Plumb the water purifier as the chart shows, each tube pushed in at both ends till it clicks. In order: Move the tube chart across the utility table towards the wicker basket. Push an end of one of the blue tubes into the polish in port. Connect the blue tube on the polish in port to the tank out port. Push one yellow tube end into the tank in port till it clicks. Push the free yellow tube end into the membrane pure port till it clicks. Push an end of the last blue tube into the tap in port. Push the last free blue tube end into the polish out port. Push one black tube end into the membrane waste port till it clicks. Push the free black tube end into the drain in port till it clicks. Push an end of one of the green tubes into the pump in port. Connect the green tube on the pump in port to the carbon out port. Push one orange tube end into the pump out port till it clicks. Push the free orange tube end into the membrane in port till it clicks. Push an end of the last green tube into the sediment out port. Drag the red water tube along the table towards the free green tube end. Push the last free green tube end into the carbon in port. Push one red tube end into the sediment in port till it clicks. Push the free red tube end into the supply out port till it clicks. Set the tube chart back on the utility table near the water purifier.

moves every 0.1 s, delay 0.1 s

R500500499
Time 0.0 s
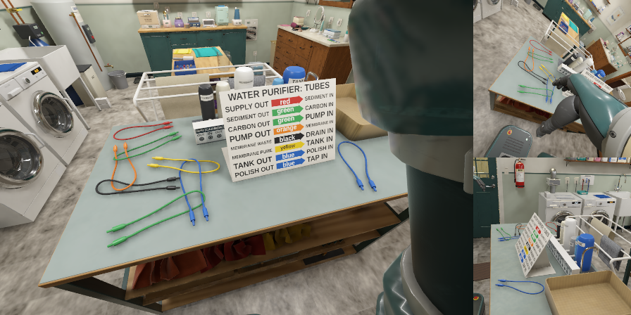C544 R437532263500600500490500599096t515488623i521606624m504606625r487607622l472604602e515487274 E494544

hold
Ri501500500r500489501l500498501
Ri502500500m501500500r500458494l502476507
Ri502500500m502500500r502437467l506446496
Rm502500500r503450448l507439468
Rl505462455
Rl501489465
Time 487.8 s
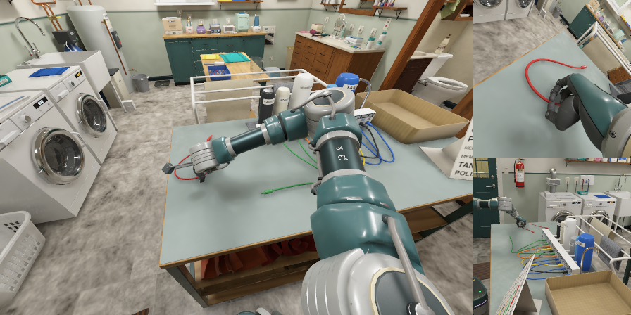C543 R466632357499600501464499593000t518537607i521553609m506545563r490543556l478541551e554552338 E464543

R511501456
R510501459500501499500
R509501463
R506501473499501500500
R503501486
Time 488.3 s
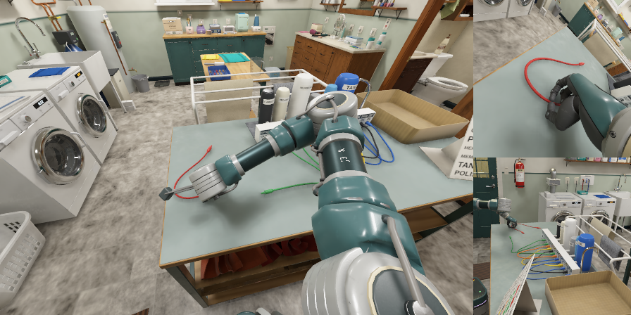C543 R471632338499600501466499594000t518537607i521553609m506545563r490543556l478541551e555554338 E464543

hold
R500501499500500499500
hold
hold
hold
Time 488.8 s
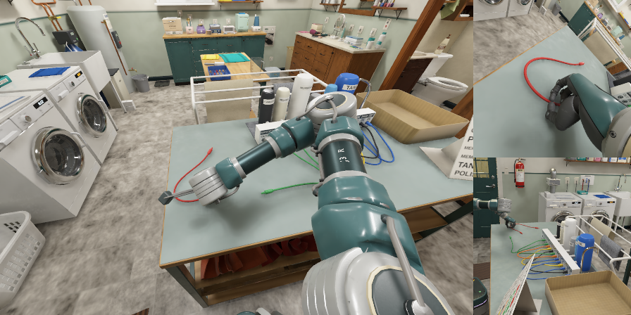C543 R472632337500600500466500594000t518537607i521553609m506545563r490543556l478541551e555554338 E464543

hold
Rt500507495i500492494m500500501r500500501l500500501
Rt499497499i498502497m500499505r500499502l500500503
Rt498486501i497516499m500499509r500499505l501498507
Rt498484500i496522500m500501507r500498505l500498504
Rt498486499i496519500m500500506l500499502
Rt499487501i498511500m500499504r500500502l500500502
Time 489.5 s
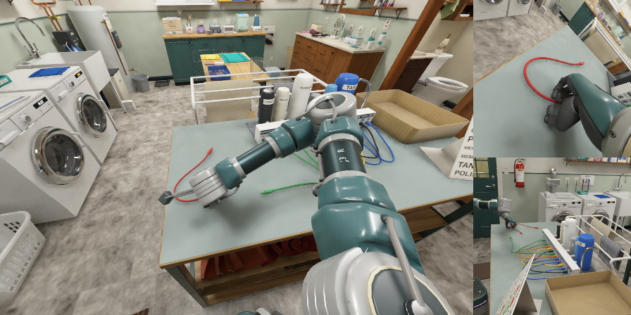C543 R472632337500600500466500594018t517524607i518569608m506545571r490541561l478539556e555554338 E464543

Rt500495500i498506500r500500502
Rt500499500r500500502
R500500498t499495503i497508503r500500502l501500502
R500500497t499492507i497511508r500500502
R501497494t498492507i497512508
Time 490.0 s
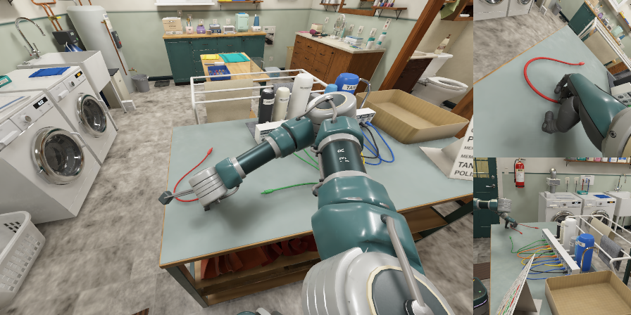C543 R472632337500600501466499594030t515516608i516579609m506543574r490541564l479539559e555554338 E464543

R503493490t498493505i498510506r500499501
R504486491t499495503i499507504r500499501
R502474495t501499500i500502501
R500466498t501502499i501495499
R499465499t501502499i501493498
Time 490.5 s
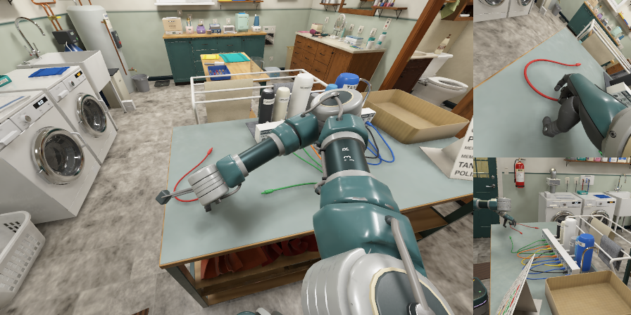C543 R473623334500600500466500594043t514509614i513590617m506543574r490540566l479539560e557549337 E464543

R499474500i501494498
R499487500
hold
hold
hold
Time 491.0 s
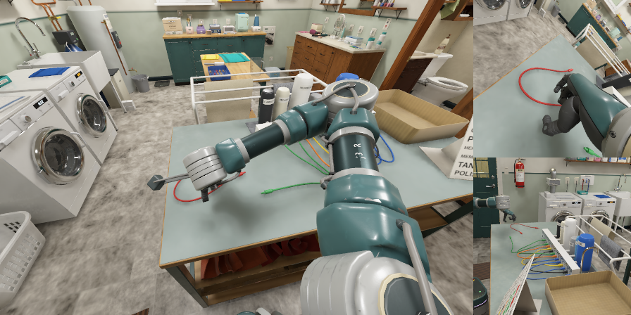C543 R473615335500600500466500594037t515510614i515583614m506543574r490540566l479539560e559547336 E464543

hold
hold
R499501499
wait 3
Ri501501502
Rt501496505i502507506m499501511
Rt503488509i504515510m498513534
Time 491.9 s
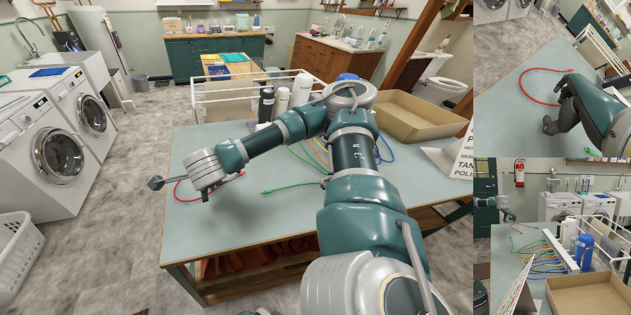C543 R472615335500600500466500594043t515508617i516588619m506543582r490540566l479539560e558547336 E464543

Rt500481509i506519508m499544547
Rt498483504i506514503m501558537
Rt499490501i505506500m502541516
Rt500496499m501525501
hold
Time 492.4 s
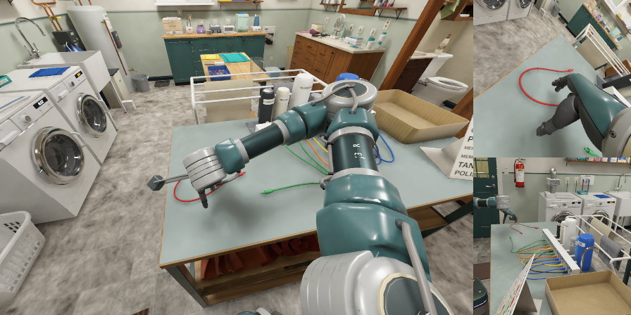C543 R472615335500600500466500594096t515488623i523605624m506602626r490540566l479539560e558547336 E464543

hold
Rm500502500
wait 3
B499496500
B496488499
B492478497
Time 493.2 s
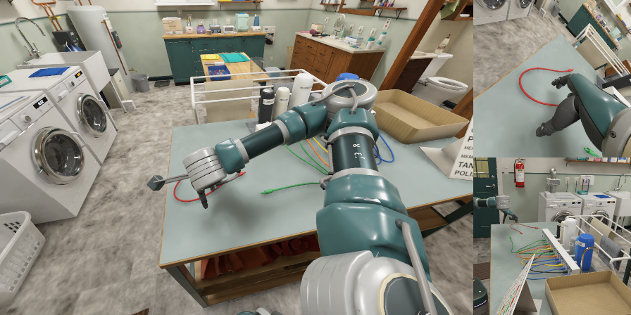C543 R473615335501600500466500594096t515488623i524606624m506606625r490540566l479539560e560547337 E464543

B488469495
B486462494
B484456494
B483452494
B482451493
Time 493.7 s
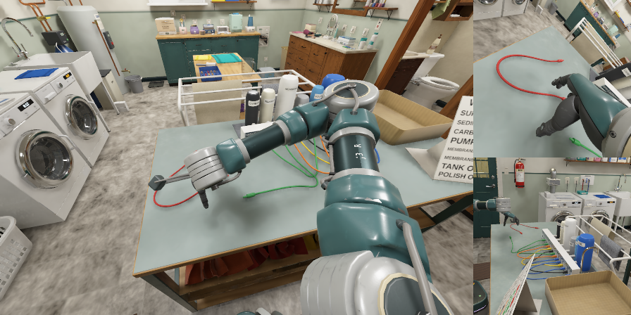C543 R473615335500600500466500594096t515488623i524606624m506606625r490540566l479539560e559547336 E464543

B482451493
B483454493
B484458494
B487465495
B490472496
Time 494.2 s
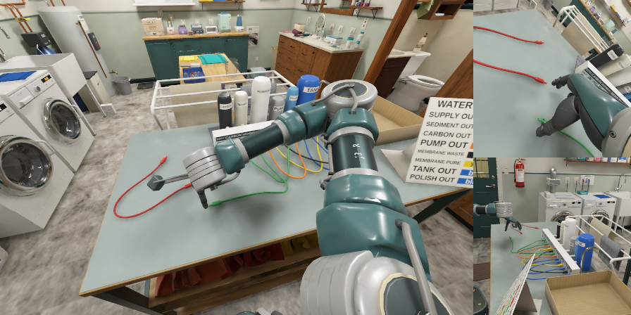C543 R472615335500600500466500594096t515488623i524606624m506606625r490540566l479539560e559547337 E464543

B494481498
B497491499
hold
R499499498500500500500
hold
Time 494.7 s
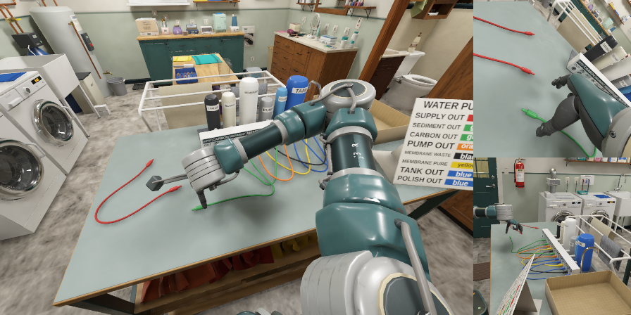C543 R472615335500600500466500594096t515488623i524606624m506606625r490540566l479539560e557547336 E464543

hold
hold
hold
hold
hold
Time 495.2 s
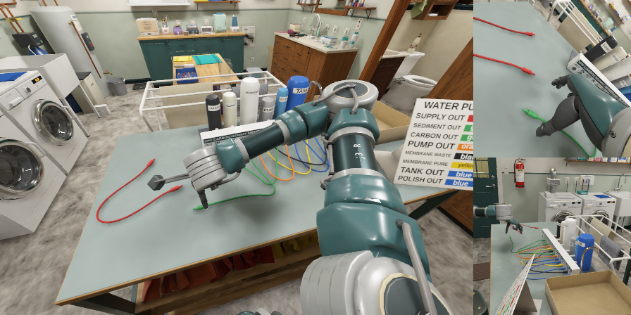C543 R472615335500600500466500594096t515488623i524606624m506606625r490540566l479539560e559547336 E464543

hold
hold
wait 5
R506500493499500502500t500504501i500497501m500499500
R512500487499500504500t500512502i500491501m500493500
R516500485499500504500t500517501i500486501m500488500
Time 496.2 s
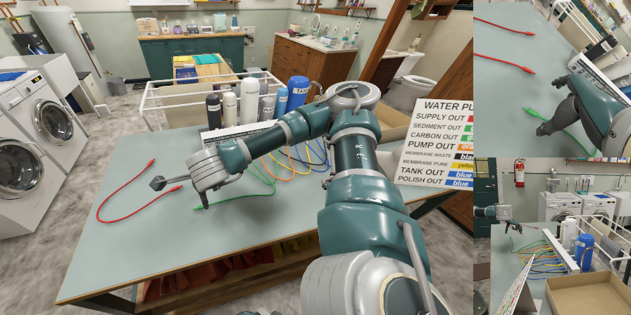C543 R476615332497600499466500594090t515496624i523598626m506602625r490540566l479539560e562548335 E464543

R514501486499500503500t500514501i500488500m500488500
R507501491t500511500i500490500m500488500
Rt500511500i500489500m500488500
Rt500513500i500489500m500488500
R500499499t500512500i500489500m500488500
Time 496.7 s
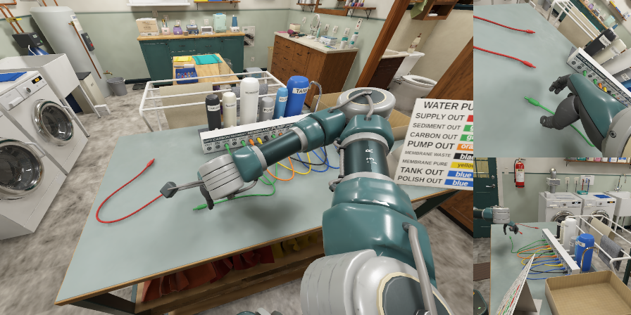C543 R478615329495600498466500594050t515516625i523580626m506582625r490540566l479539560e567549334 E464543

Rt500510500i500488500m500488500
Rt500502500i500494500m500489500
Rt500503500i500495500m500495500
Rt500500499m501500500
Rt500507499i500495499m500499499r500500499l500500499
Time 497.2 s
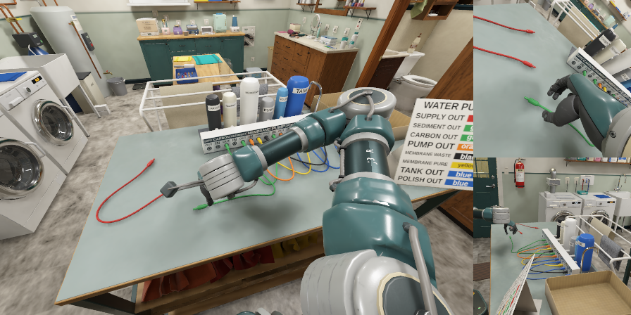C543 R478615329495600498466500594033t515522625i523570626m506571625r490540566l479539560e567549334 E464543

Rt500501500i500499500m500499500r499500500l500499500
R498501498t500505499i500497499m500497499r500500499l500500499
R492508497t500502500i500496500m500496500r500500501l500500501
R486515495500499500500t500503500i500495500m500496500
R485519495m500497501
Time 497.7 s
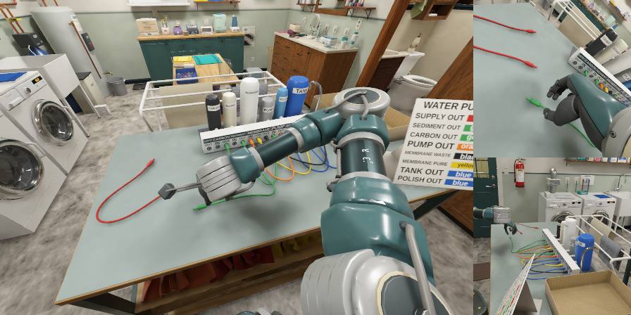C543 R475618329495600498466500594023t516527624i523565625m506567625r490540566l479539560e562550336 E464543

R487519495t499503500m500496500
R493517497t500502500i500498500m500499500l500500499
R497515498t501510498i500494499m500496499r500500497l500500498
R500513498t500499500i500499500m500499500r500500499l501500500
R500511498t500506499i500497499m500496499r500500499l501500499
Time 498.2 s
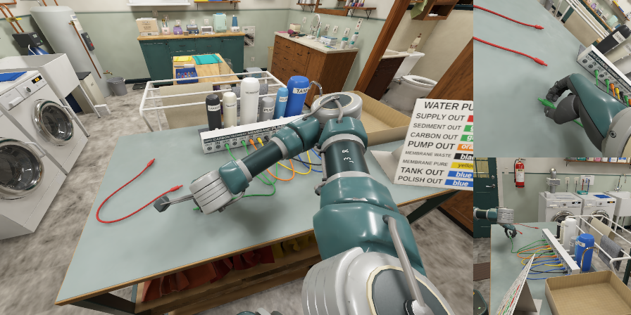C543 R472627328494600498465500594014t516532623i523560625m506562624r490540565l479539559e556554338 E464543

Rt499497501i500503500m500500501r500500501l500500501
Rt499499501i500499501m500500501r500500501
R500504499t500496501i500502501m500497501
hold
Rm500497501
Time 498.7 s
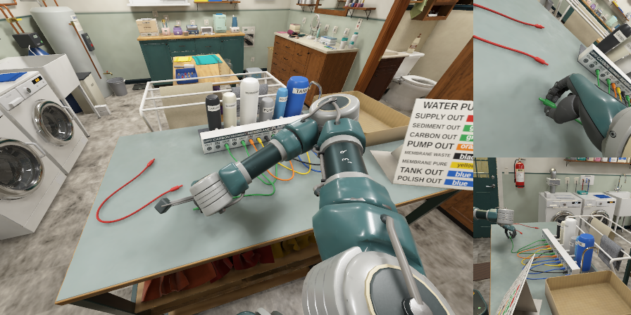C543 R472627328494600498465499594014t515531624i523561625m506559625r490540566l478539560e556555338 E464543

Rm500497501
R501504497m500496501
hold
Rt500503500i500498500m501500500
Rt501512497i499494498m500497498r500500498l501500498
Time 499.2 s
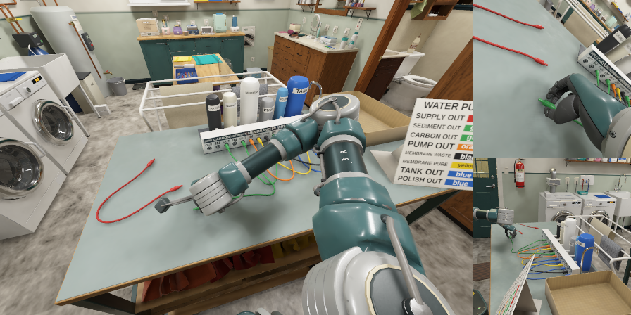C543 R472627328494600499465499594013t516531624i524561626m507557625r490540566l478539560e556555338 E464543

Rt501518494i499491497m500494497r500500497
Rt501518494i499492497m499492497r500500497l501500497
Rt501517494m499491496r500500497
Ri499493498r500500497l501500497
Rr500500497
Rr500500497l500500498
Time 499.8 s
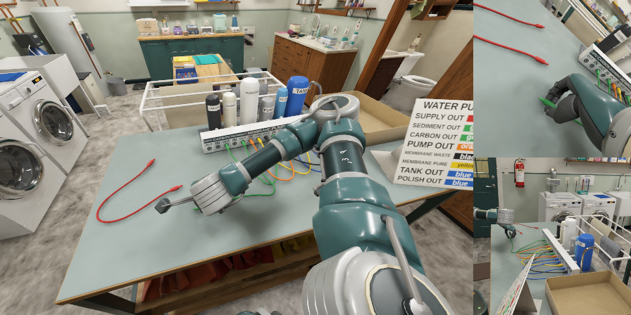C543 R472628328494600498465500594009t515534623i523558625m506557624r490540561l479539555e556555338 E464543

R501501499r500501497l500500498
R502489501e508491498
R503475504500502500500r500501498l500501498e511483496
R506467509500511500500e508483496
R509469514500521500500
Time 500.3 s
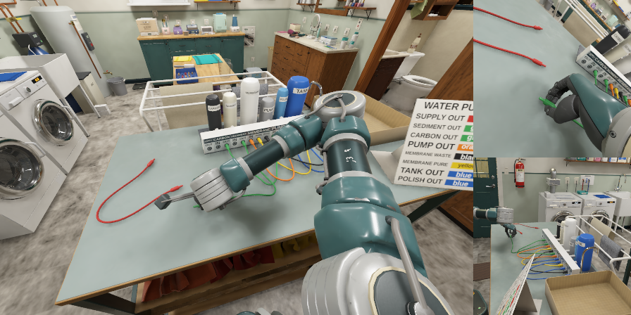C543 R473621329494600498468500595009t516534623i523558625m506557624r491541557l479540552e559550337 E464543

R511476518499528500500i499493497r499501499l500501499
R512483520499529500500
R512489521500529500500
R512492521500529500500r500502499l500501499
R511495521500530500500
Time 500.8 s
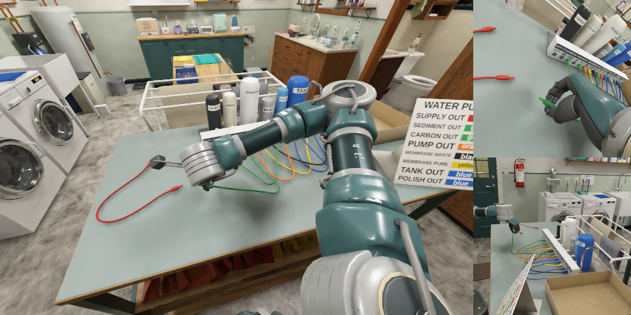C543 R480611341493600500522501598008t516534623i524558624m506557624r490542556l478541551e557547337 E464543

R511497521500530500500e491497502
R510498521500529500500
R510499522500529500500
R510502523500529500500e491495502
R510503523500529501500e490492501
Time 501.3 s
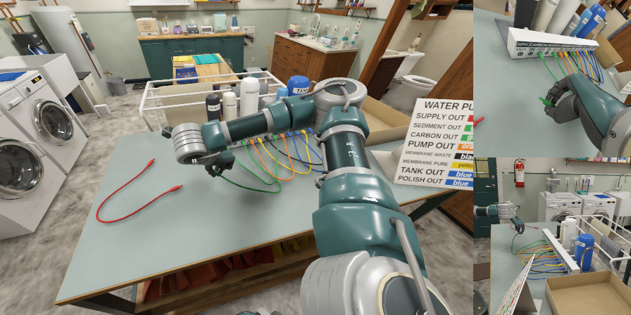C543 R485610352493600503565502576008t515534623i524558624m506557624r490543556l478542551e552546338 E464543

R509503524500529501500e488491501
R510504526500528500500e489494501
R509504525500522500500
R508504520500514500500
R505502510501507500500
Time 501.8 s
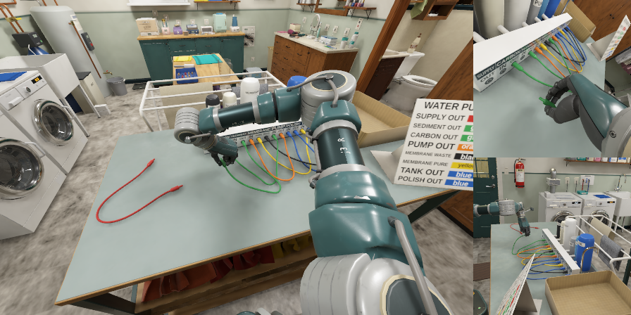C543 R490613366494600505592503539008t515534623i524558624m506557624r490543556l478542551e548544338 E464543

R502500503
hold
R499500498500500500500
hold
hold
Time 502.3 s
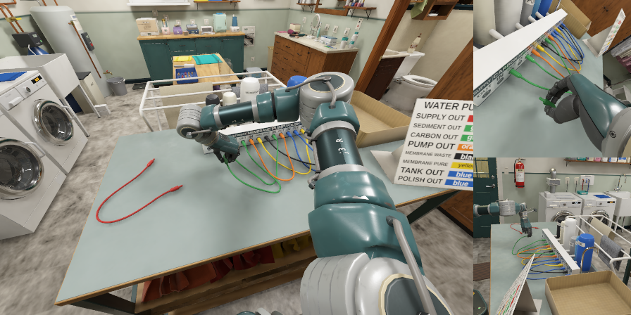C543 R490613367494600506593503535008t515534623i524558624m506557624r490543556l478542551e547544339 E464543

R500499499
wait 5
R499499498
hold
hold
R500499499
R499500501
R496505511
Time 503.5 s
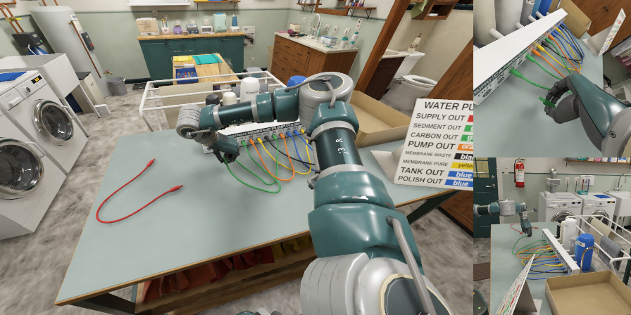C543 R490614368494600506593503536008t515534623i524558624m506557624r490543556l478542551e547544339 E464543

R492511523499500500500
R489515531
R488515532499499500500
R490511527
R492506521
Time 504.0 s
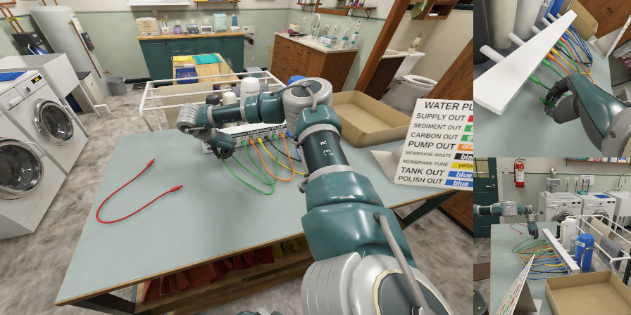C543 R485621383495600504593504536008t515534623i524558624m506557624r490543556l478542551e538548340 E464543

R495502512
hold
hold
hold
hold
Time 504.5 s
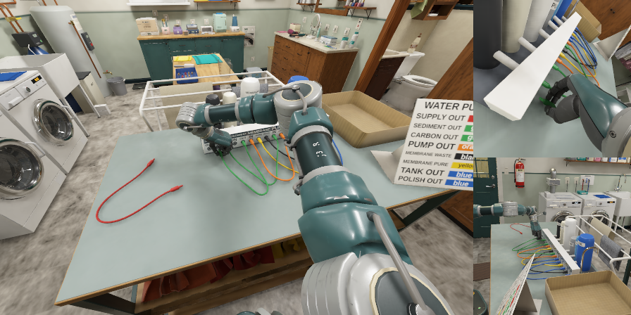C543 R484621386494600504593504536008t515534623i524558624m506557624r490543556l478542551e536549340 E464543

R499499504
R497500508
R496500509
R497500507
R498499505
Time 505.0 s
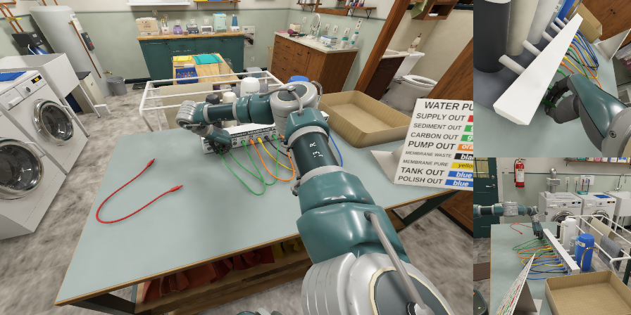C543 R483621390494600504593504536008t515534623i524558624m506557624r490543556l478542551e533550340 E464543

R498499504
hold
hold
hold
R500499499500501499500t503526490i498489496m499487494
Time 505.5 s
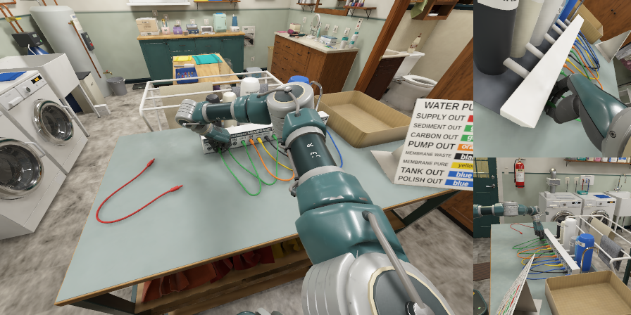C543 R482621391494600504593504536008t515534623i524558624m506557624r490543556l478542551e532550341 E464543

R499499500t503530486i497486494m499485492
R499499501500502500500t504531486m499484492
R499499502500503501500i497485494m499483491
R498499504501505501500
R498499505501506500500t504532485
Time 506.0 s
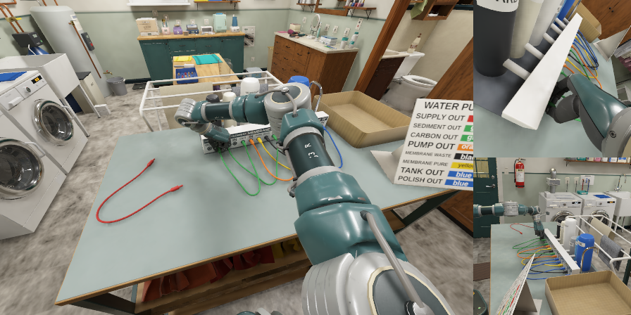C543 R482621392495600504595504532007t515534624i522557624m508556624r490543556l478542551e530550341 E464543

R498499505
hold
hold
hold
R499499499t503517494i500493498m498492496
R499499498t500501500i500500501m500499500
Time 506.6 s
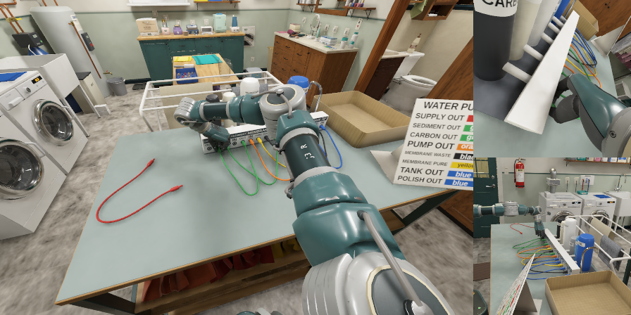C543 R481622393495600505596503529008t514534624i522556624m509556624r490543556l478542551e528551341 E464543

R500499497t500499500i500501500m500501500
R499499497501501500500t500499500i499501500m500501500
R499499497t500499499i499502499m500502499
R500499496501502500500t500498499i499502499m500502499
R501500491503508500500t500496500i500506500m500506500r500498504l500498503
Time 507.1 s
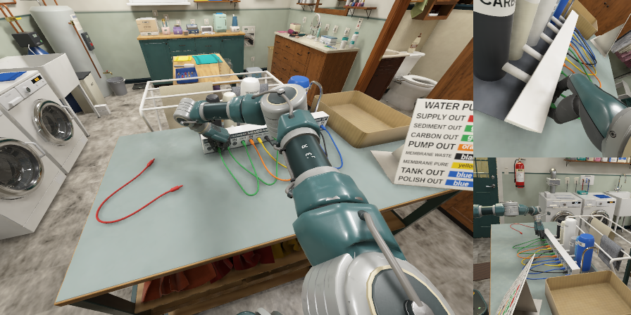C543 R482622392495600506596503527013t514531623i522560624m509559624r490543556l478542551e529551340 E464543

R502501486505515499500t500497501i501505501m499506501
R502501483506518498500t501499501m499504501r500498507l501498506
R501501484506517498500i501501501m498501501l501500504
R501501490504511499500i501500500l501500502
R501500495r500500502l500500502
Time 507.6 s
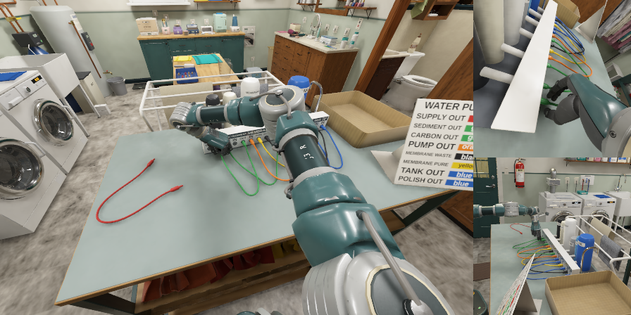C543 R483622386500599516600500501021t515529624i523565626m507565625r490541563l479540557e527552341 E464543

Rr500500502
Rt500503500i500497500m500497500r500500503l500499503
Rt500505500i500496500m500495500
Rt500505500i500495500m500495500
Rt500505500i500495500m500495500
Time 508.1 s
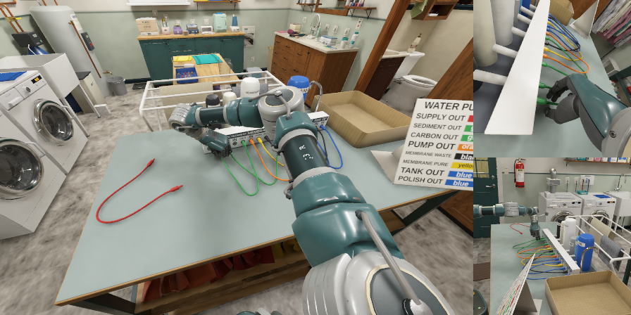C543 R483622386500599516600500501014t515532624i523561625m507561626r490541566l478539560e527552341 E464543

Rt500504500i500495500m500494500
Rt500504500i500495500m500494499
Rt500504500i500495500m500493499
Rt500505500i500495500m499493499
Rt500506500i500497500m499493499
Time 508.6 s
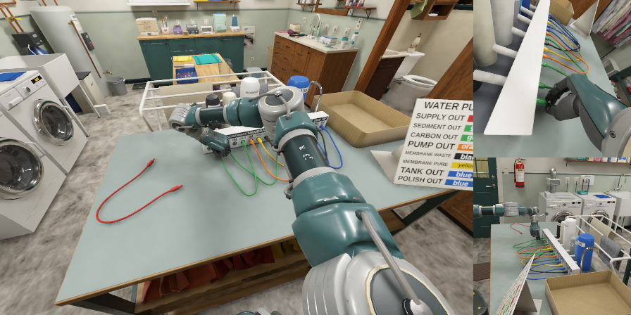C543 R483622386500599516600500501004t515536625i524554626m507556627r490541566l478539560e527552341 E464543

Rt500504499m499496498
R499500500t501518494i498490497m499489495r500500498l501501498
Rt503531486i496484493m499482490r500500497
Rt505539480i495480491m498478488l501500497
Rr500500497l500500497
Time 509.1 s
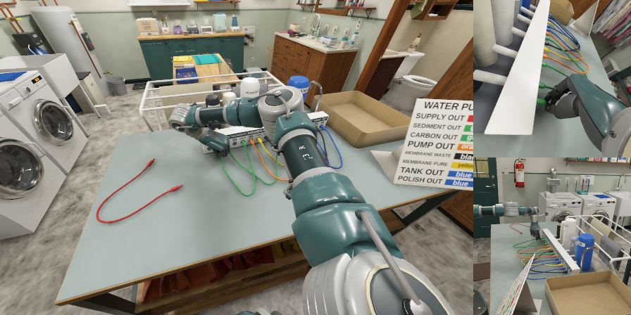C543 R483622386500599516600500501002t514537625i524553626m504555627r490541564l479540558e527552341 E464543

R500500499t506538480r500500497
Rr500500497l501500498
R501500500i495479490r500500497l501501498
R502500501l500501498
Rt504538480r500501497l500500498
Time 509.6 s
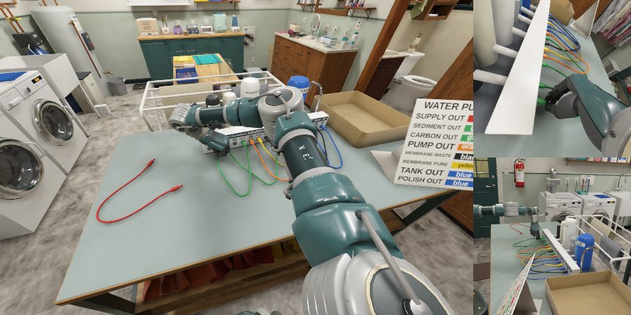C543 R483622386500599516600500501001t516537625i525553626m507554627r490540560l479540554e527552341 E464543

Rt504539480l500500498
Ri493480491r500501498l500501498
Rr499501498
hold
Rm497480488r499501499l500501499
Rr500501499
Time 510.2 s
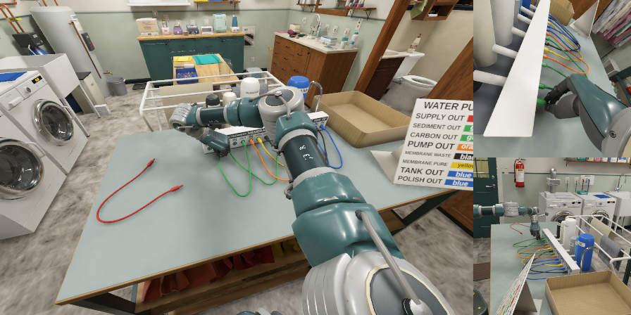C543 R483622386500599516600500501001t516537625i524553626m507553627r490542556l478542551e527552341 E464543

R499500504501504500500
R497500507501507501500
R496500510502509501500
R495499512502509501500
hold
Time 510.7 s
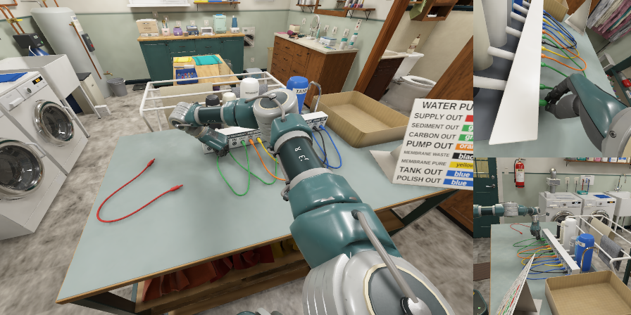C543 R482622389501599516600500490000t515538625i524553627m507553626r490543556l478542551e523554342 E464543

R496498510
R496498509
R497497508
hold
R499497506
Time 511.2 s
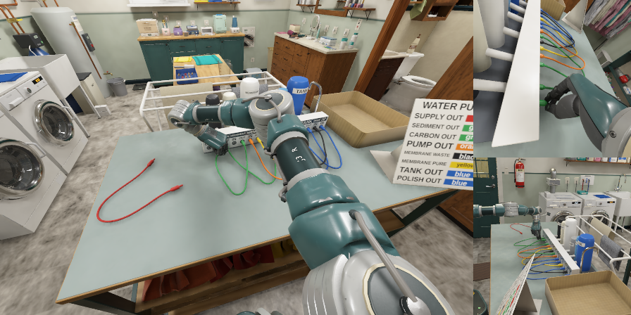C543 R482622389501599516599500489000t515538625i524553626m507553627r490543556l478542551e522554341 E464543

R499496505
R499496504502501500500
hold
R498497503
R497498503
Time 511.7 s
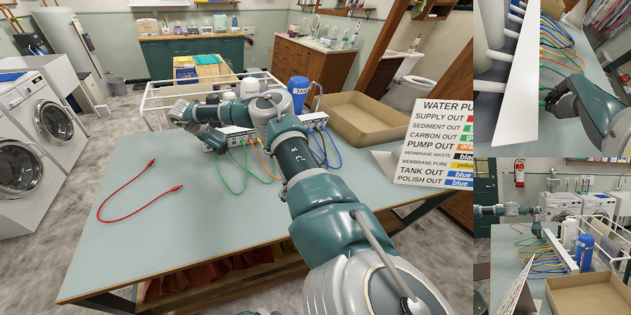C543 R481621389502599516599500488000t515538625i524553626m507553627r490543556l478542551e522554341 E464543

R498499502501499501500
R501501501500494500500
R504501499500490500500e510493501
R505500497500490500500
R504499496499492500500
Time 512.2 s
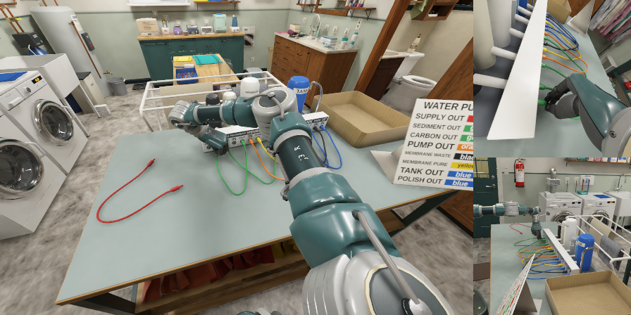C543 R483622388500599516600500501000t515537625i524553626m507553627r490543556l478542551e525552341 E464543

R503499496499495499500
R501499496
hold
hold
R500499498500502500500
